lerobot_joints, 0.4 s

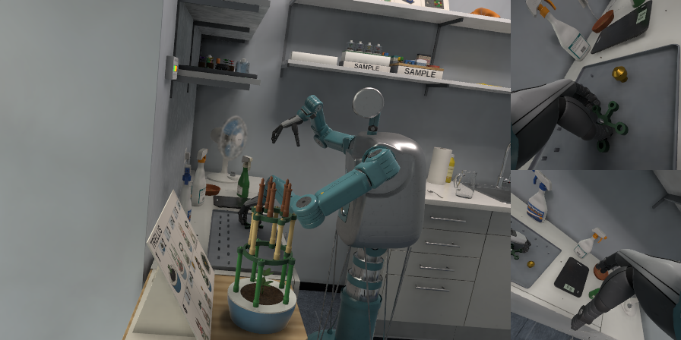R joints 86 66 -36 132 81 -107 55, 411 -290 347, 0 0 -100, 100 0 0, 96, tips 15 -12 123, 21 106 124, 4 106 125. L joints 58 19 -71 96 29 -68 42, 512 -3 20, 0 0 -100, -87 49 0, 49, tips 18 -18 126, 23 -81 126, 4 -82 127. Torso joints 283. Base. Camera 420 1710 607, 6 -98 -20, -99 -8 12
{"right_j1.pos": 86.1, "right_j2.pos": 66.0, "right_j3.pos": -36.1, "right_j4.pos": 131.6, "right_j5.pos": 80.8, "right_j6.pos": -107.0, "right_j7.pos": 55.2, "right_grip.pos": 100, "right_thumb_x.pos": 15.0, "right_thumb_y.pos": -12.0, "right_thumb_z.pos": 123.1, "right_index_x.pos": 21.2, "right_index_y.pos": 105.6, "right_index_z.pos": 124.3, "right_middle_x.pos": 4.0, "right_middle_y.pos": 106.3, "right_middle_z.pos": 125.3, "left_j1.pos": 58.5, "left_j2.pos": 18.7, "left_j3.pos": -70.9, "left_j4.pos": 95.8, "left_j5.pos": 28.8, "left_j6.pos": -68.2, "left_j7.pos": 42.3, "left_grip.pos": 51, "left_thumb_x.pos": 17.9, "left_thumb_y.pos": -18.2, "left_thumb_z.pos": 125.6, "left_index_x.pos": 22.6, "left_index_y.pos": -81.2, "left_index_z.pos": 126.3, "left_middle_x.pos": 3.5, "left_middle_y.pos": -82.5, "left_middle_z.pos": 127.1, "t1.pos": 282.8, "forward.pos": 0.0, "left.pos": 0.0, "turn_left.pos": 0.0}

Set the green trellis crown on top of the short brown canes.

{"right_j1.pos": 86.1, "right_j2.pos": 66.0, "right_j3.pos": -36.1, "right_j4.pos": 131.6, "right_j5.pos": 80.9, "right_j6.pos": -107.1, "right_j7.pos": 55.3, "right_grip.pos": 100, "right_thumb_x.pos": 15.0, "right_thumb_y.pos": -12.0, "right_thumb_z.pos": 123.1, "right_index_x.pos": 21.2, "right_index_y.pos": 105.6, "right_index_z.pos": 124.3, "right_middle_x.pos": 4.0, "right_middle_y.pos": 106.3, "right_middle_z.pos": 125.3, "left_j1.pos": 62.6, "left_j2.pos": 19.6, "left_j3.pos": -69.7, "left_j4.pos": 100.1, "left_j5.pos": 33.0, "left_j6.pos": -73.5, "left_j7.pos": 43.1, "left_grip.pos": 35, "left_thumb_x.pos": 18.6, "left_thumb_y.pos": -32.6, "left_thumb_z.pos": 123.6, "left_index_x.pos": 21.6, "left_index_y.pos": -73.3, "left_index_z.pos": 125.5, "left_middle_x.pos": 4.4, "left_middle_y.pos": -75.0, "left_middle_z.pos": 126.3, "t1.pos": 282.7, "forward.pos": 0.0, "left.pos": -0.1, "turn_left.pos": 0.0}
